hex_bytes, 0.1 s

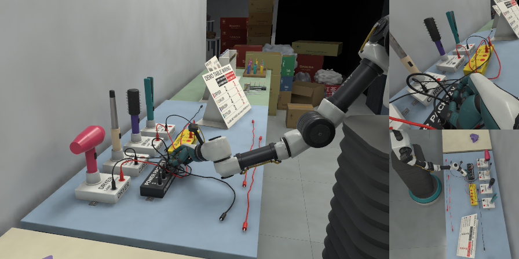R -94 524 1086, -81 59 -2, -4 -2 100, 1, tips 19 34 106, 20 57 108, 7 45 62, -10 43 55, -22 42 51. Base. Camera 1379, 0 34 94, 100 0 0

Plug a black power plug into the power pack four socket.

7F07F8800800800800FFF80D80D7F380E7F37F3800800800800800800800800800800800800
